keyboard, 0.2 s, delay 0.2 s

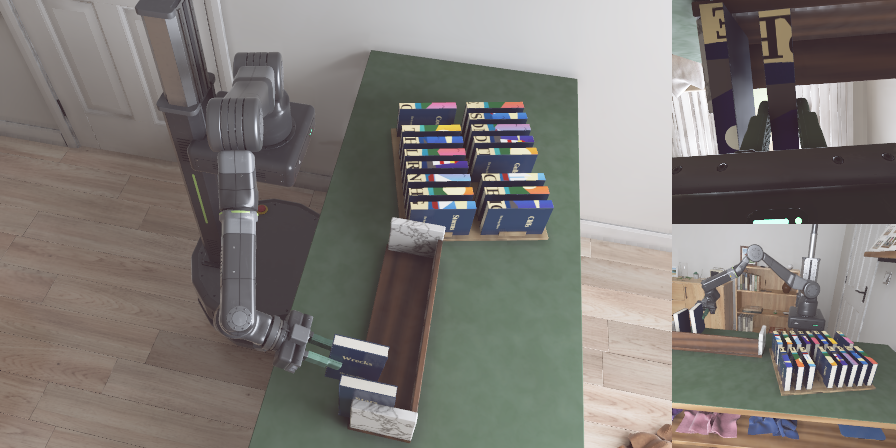R 0 1152 530, 91 38 -19, 20 1 98, 24. Base. Camera 1281, 0 80 60, 100 0 0

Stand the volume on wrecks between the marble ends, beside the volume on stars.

> a2 f1 s3 l1 x24
